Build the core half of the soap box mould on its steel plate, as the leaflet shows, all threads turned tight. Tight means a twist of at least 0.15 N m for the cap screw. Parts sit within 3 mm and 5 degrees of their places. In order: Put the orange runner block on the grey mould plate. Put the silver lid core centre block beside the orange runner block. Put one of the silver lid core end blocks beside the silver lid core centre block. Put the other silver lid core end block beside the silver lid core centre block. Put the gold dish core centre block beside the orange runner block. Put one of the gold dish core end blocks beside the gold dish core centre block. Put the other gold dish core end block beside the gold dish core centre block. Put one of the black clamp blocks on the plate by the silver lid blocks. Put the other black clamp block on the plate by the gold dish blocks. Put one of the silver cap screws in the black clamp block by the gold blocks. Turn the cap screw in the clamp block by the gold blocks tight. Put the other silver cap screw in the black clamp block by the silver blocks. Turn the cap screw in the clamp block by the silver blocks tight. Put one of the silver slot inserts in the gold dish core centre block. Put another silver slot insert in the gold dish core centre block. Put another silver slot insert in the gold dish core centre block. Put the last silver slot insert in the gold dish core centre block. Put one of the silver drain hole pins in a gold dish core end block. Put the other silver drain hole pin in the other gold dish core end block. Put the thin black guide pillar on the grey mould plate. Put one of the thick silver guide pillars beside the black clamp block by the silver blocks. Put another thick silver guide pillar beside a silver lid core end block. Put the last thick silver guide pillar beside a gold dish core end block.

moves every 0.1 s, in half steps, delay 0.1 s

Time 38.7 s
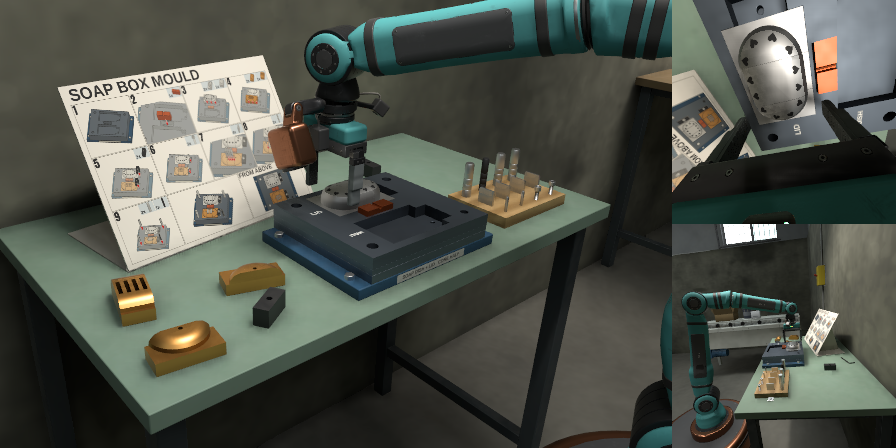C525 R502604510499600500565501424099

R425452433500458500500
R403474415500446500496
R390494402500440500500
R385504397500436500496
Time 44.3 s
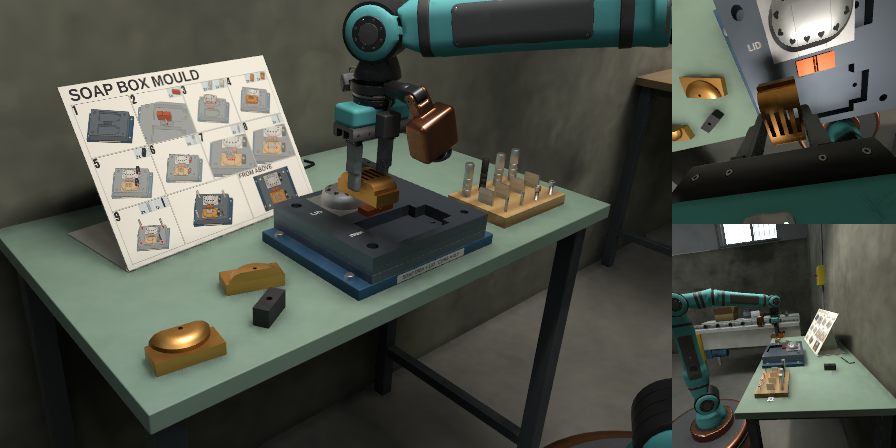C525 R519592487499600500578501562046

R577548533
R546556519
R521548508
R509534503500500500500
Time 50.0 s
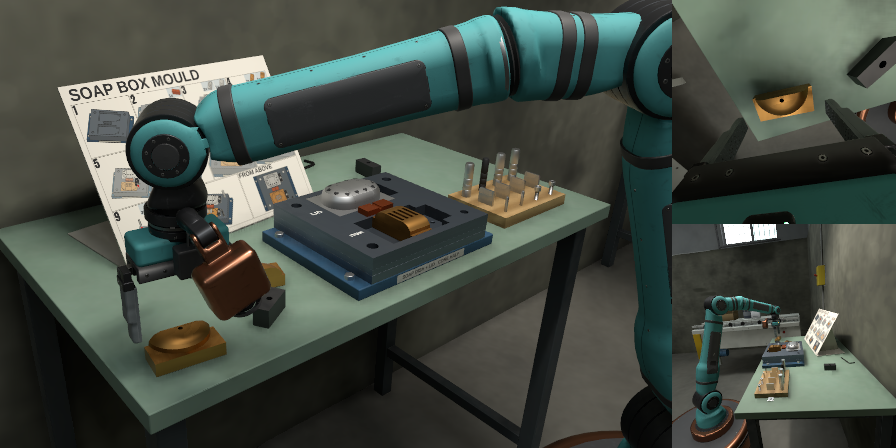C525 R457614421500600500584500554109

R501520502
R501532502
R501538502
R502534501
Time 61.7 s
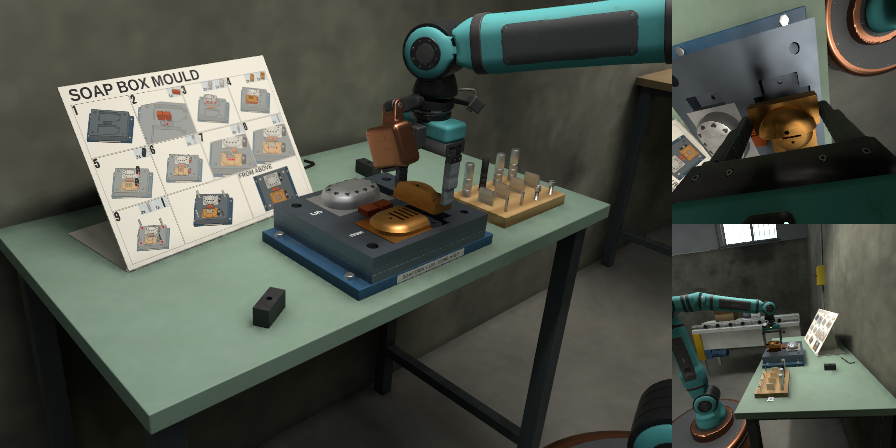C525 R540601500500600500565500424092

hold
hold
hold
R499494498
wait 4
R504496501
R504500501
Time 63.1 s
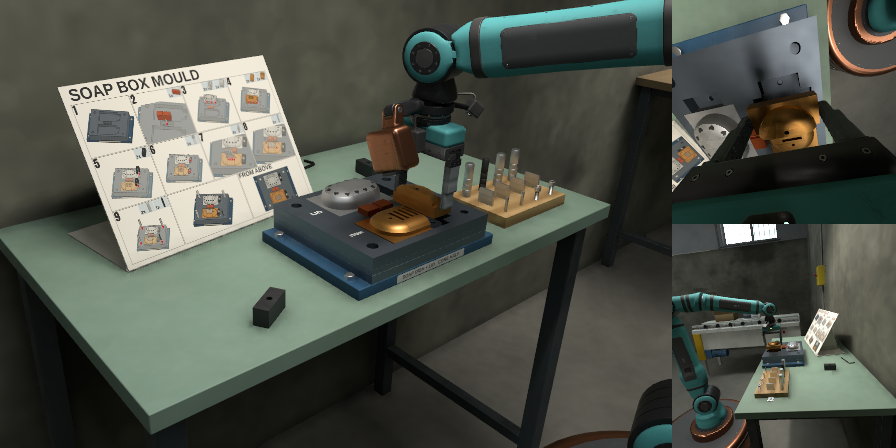C525 R540602500500600500565500424092

R501532498
R501542498
R499542496
R499534496
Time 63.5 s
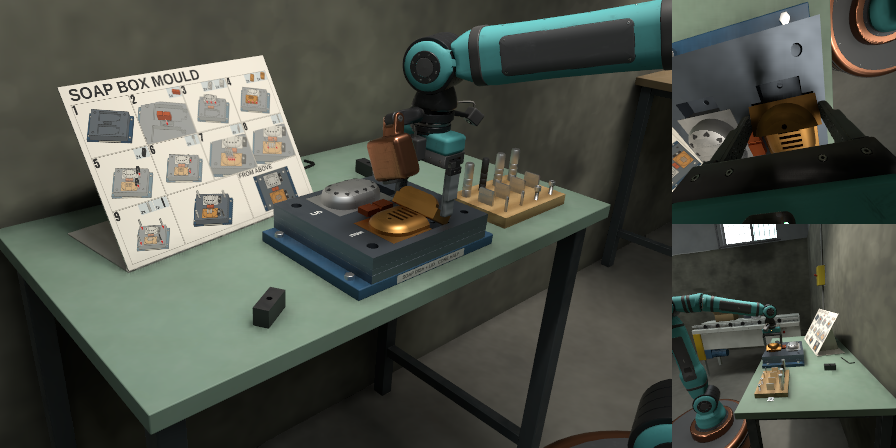C525 R540607501500600500565500424092

R499520496
R499508496
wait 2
R501500498
R502492499
R504480501
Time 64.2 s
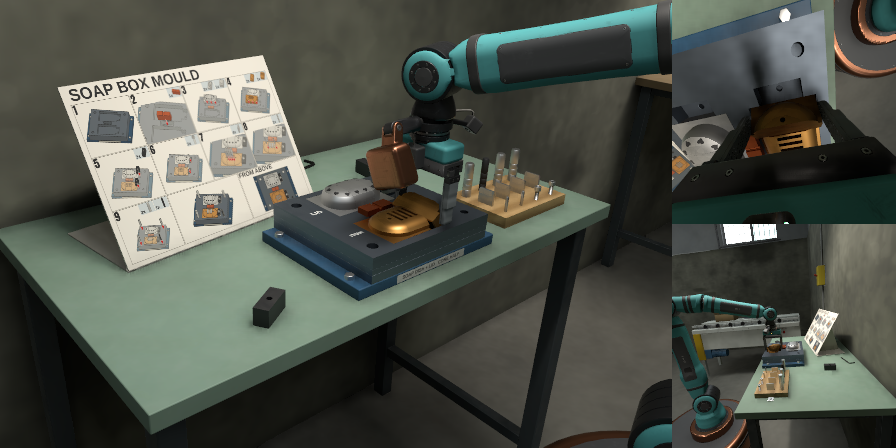C525 R540609501500600500565500424092

R504468501
R505454503
R510450505
R527458519
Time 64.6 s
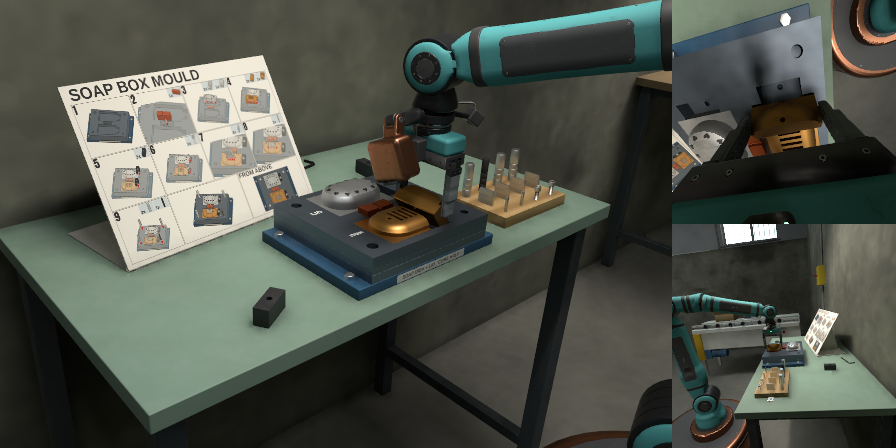C525 R541605501500600500565500424092

R544470535
R561482550
R567490555
R564494552
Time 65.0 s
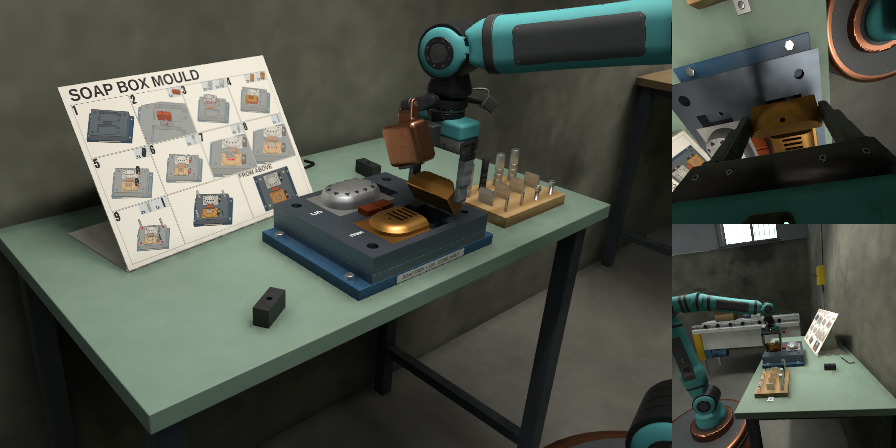C525 R548601507499600500565500424092

R555496542
R538496530
R527494521
hold
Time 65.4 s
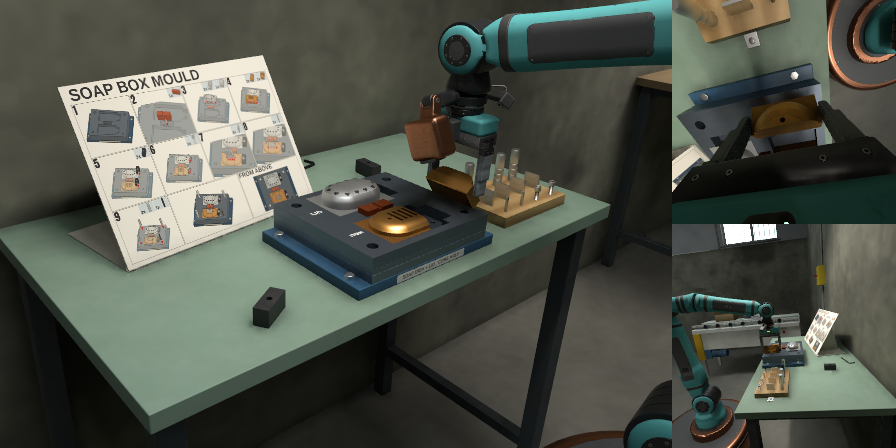C525 R556602514500600500565500424092

hold
hold
hold
R502502499
R499512498
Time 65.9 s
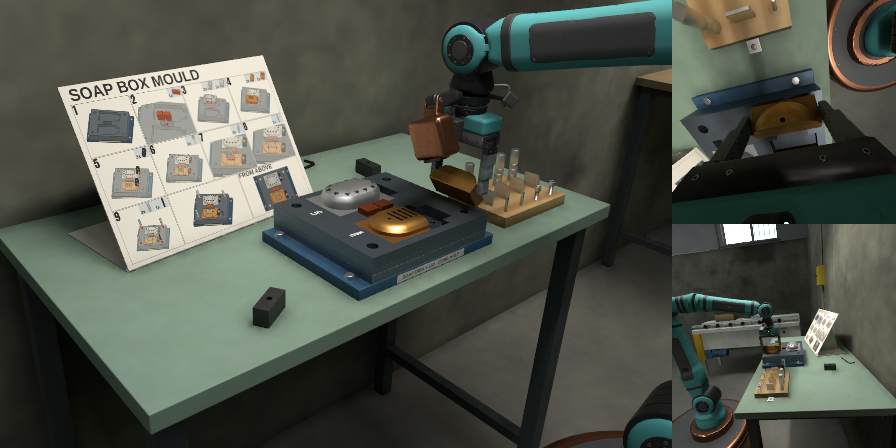C525 R557602515500600500565500424092

R496516495
R491512490
R488506487
R485508486
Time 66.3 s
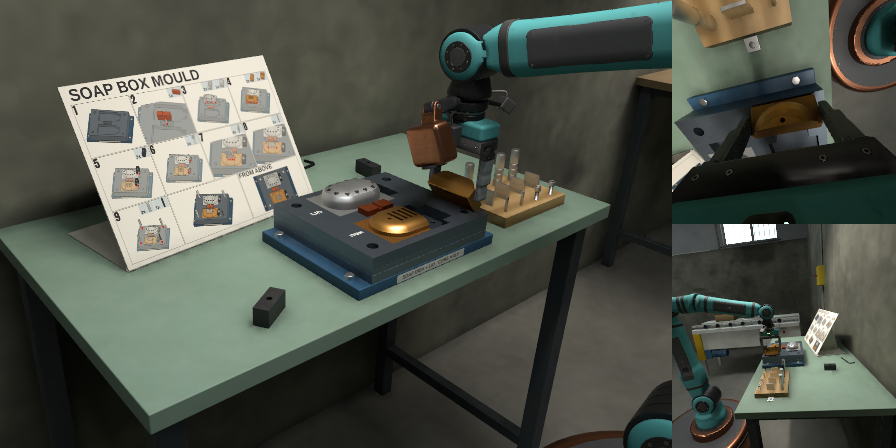C525 R556604514500600500565500424092

R485512486
R485516486
R487520485
R488524487
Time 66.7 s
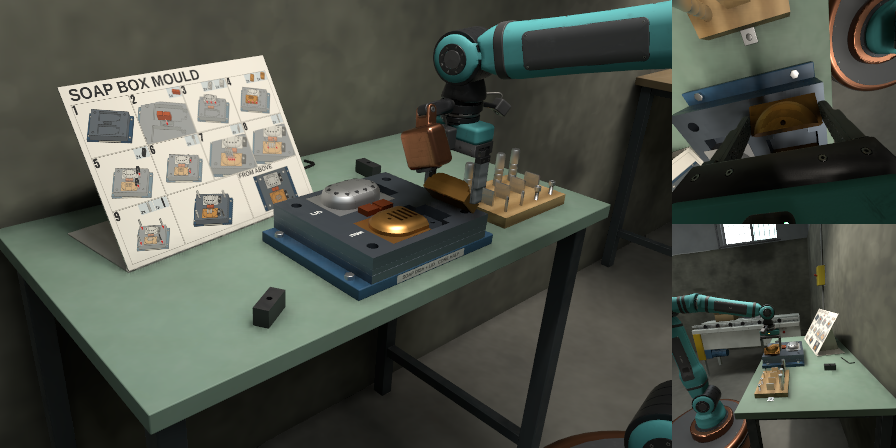C525 R554605512501600501565500424092

hold
hold
hold
hold
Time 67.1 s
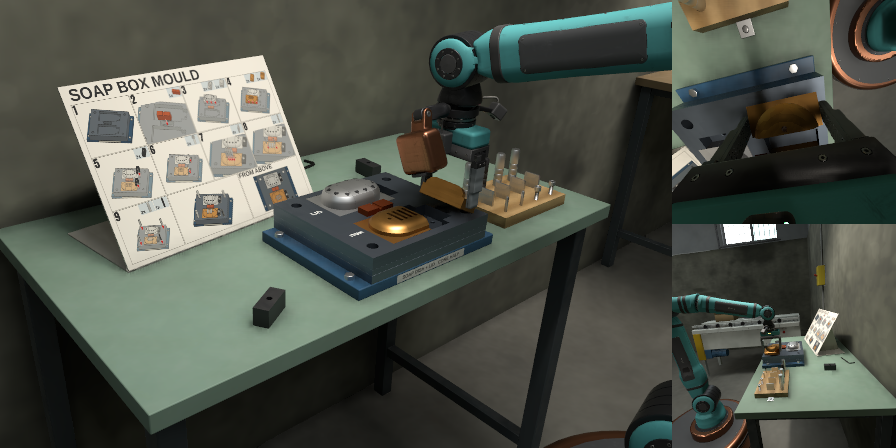C525 R553606511501600500565500424092

hold
hold
R502508501501500502508
R502508499
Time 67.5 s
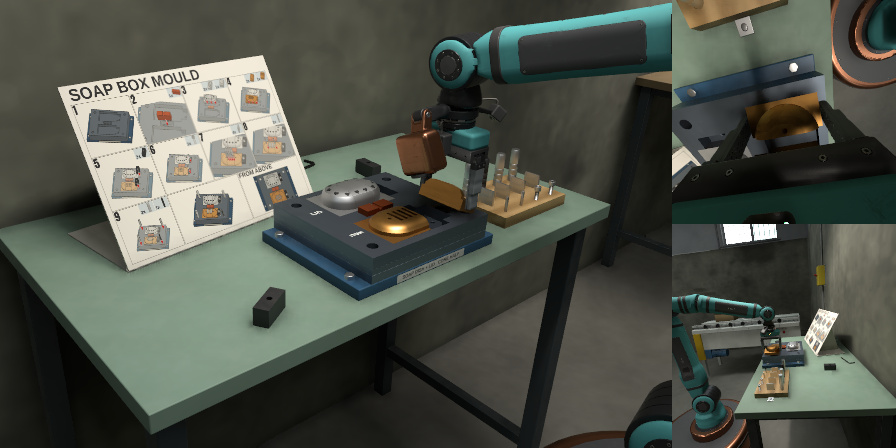C525 R552607511500600500565500424092

R500508500
R501508498
R501500498
R501504498500500500512
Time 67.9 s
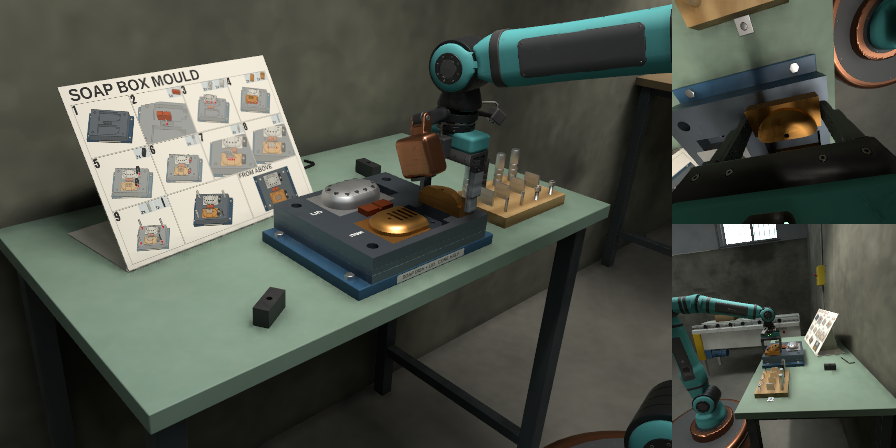C525 R552608511500600500564500424092

hold
hold
R496490495
R493482492
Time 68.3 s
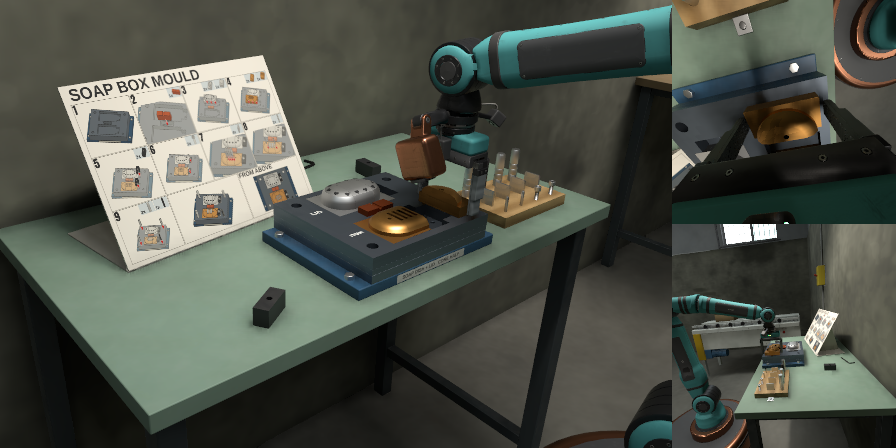C525 R552609511500600500565500424104

R493482492
hold
hold
R501496498
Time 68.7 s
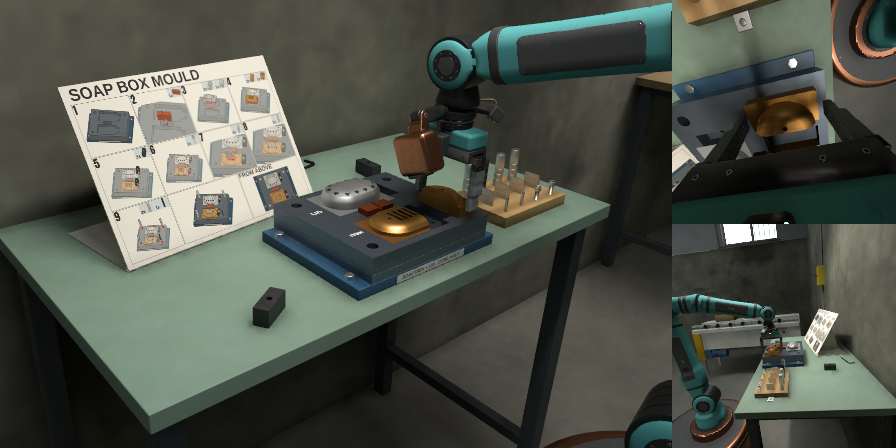C525 R551607510500600500565500424104

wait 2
R505498503
R509498508
R509498508
hold
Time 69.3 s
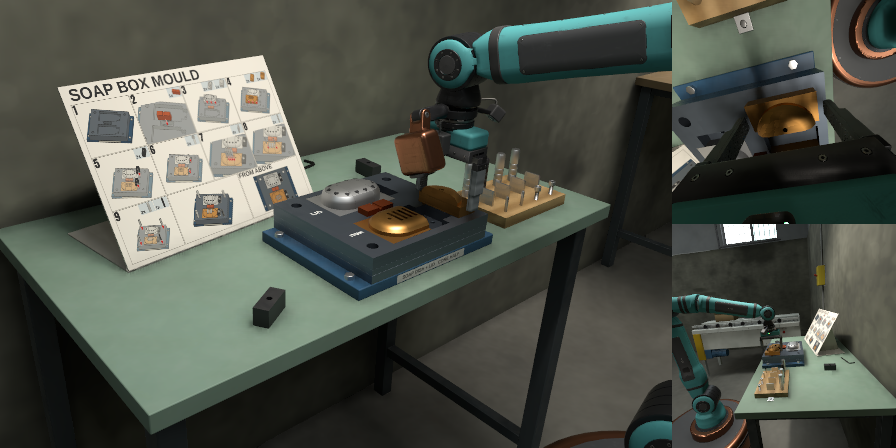C525 R552606510500600500565500424104

hold
hold
R502498499500500500460
R502498499500500500460
R502498499500500500460
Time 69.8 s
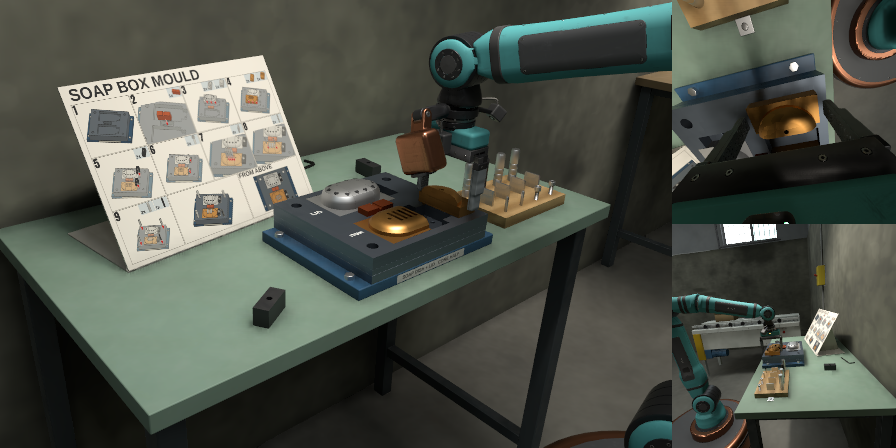C525 R552606511500600500565500424094

R502498499500500500490
R501490498500500500490
R499474498500500500490
R488462489
R470458471
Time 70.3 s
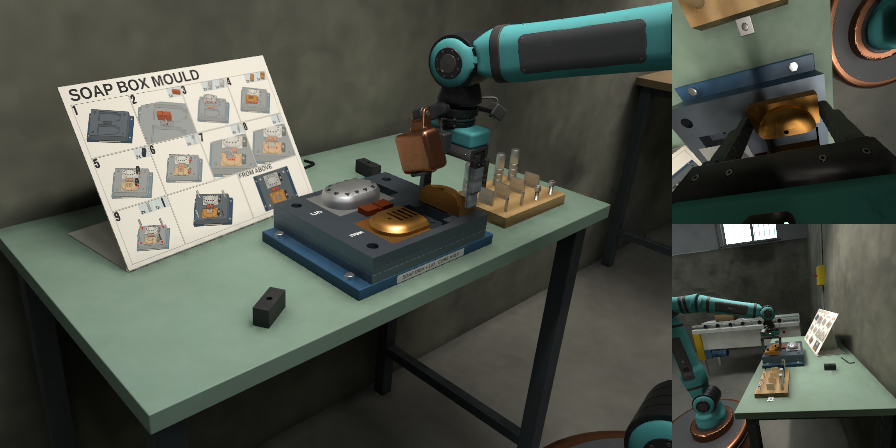C525 R552605511500600500565500424092

R453462456
R444476448
R448486453
R460494464
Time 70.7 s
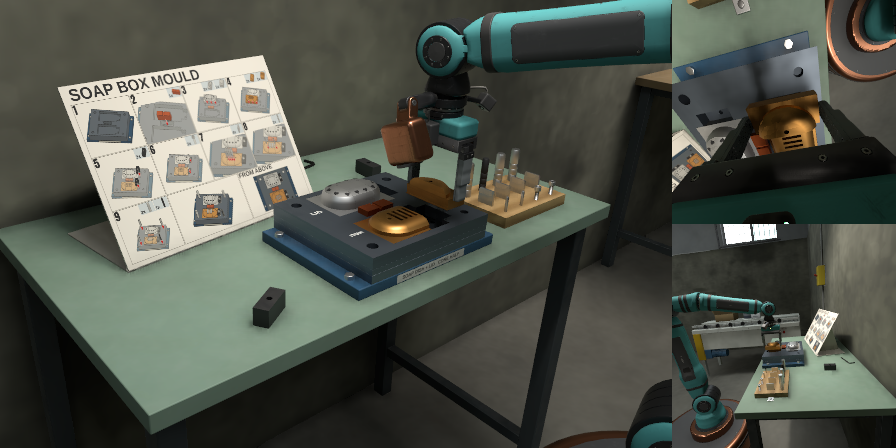C525 R545601504500600500565500424092

R477496478
R488494489
hold
hold
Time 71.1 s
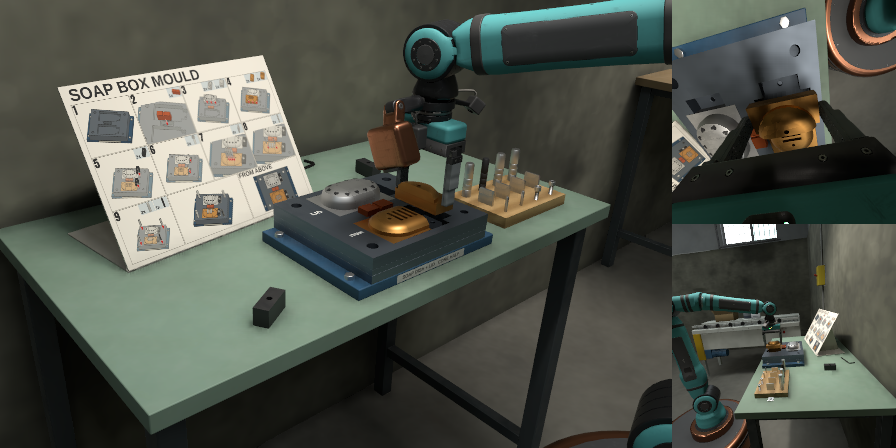C525 R540601500500600500565500424092

hold
R501498498
R501506498
R501510498
R502508499501500502500
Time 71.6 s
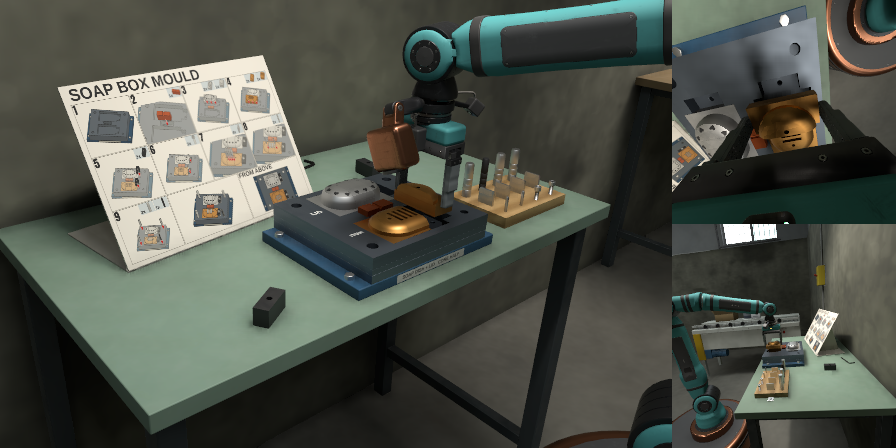C525 R540602500500600500565500424092

R502504499
R502502499
hold
hold
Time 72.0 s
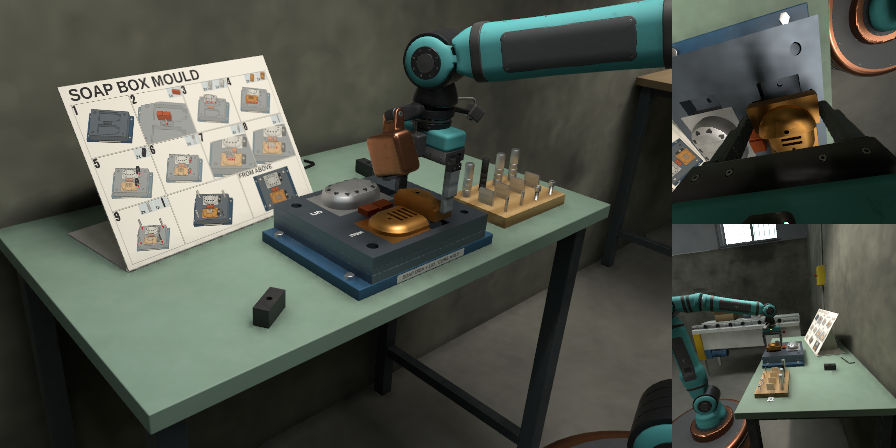C525 R540604500499600500565501424092

hold
R501492498
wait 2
R499494498
R499498496
R499504496
R499508498
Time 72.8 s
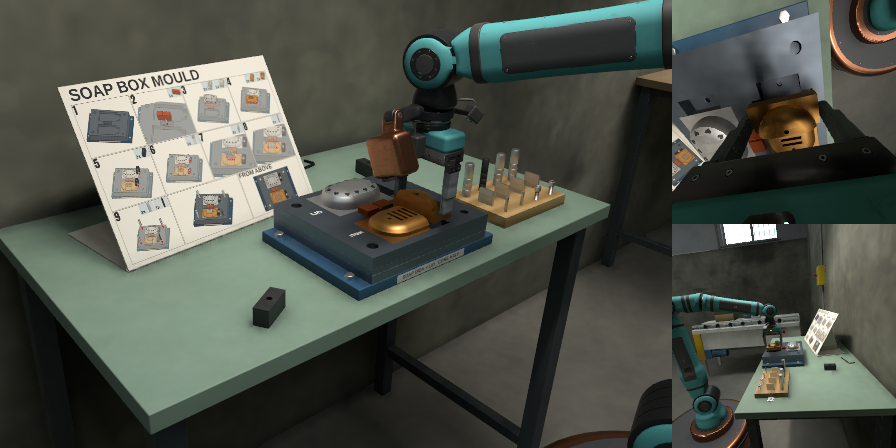C525 R540605500499600500565501424092

R502514499
R502518499
R502520499
R501516498
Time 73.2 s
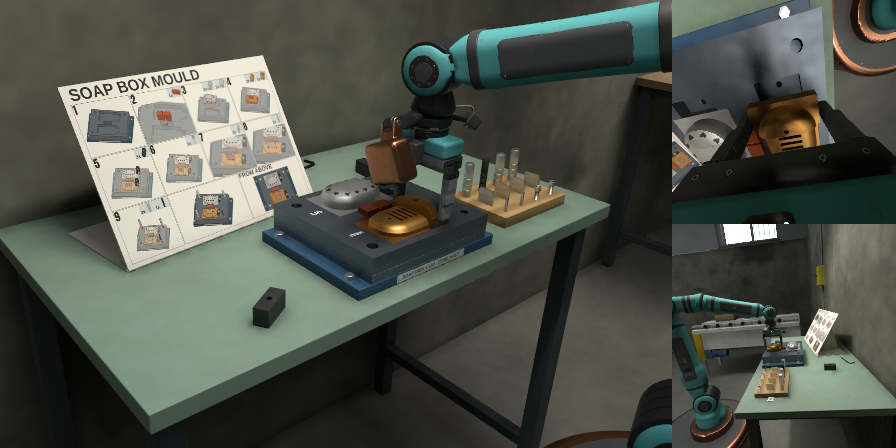C525 R540608500499600500565501424092

R501508498
hold
R502496499
hold
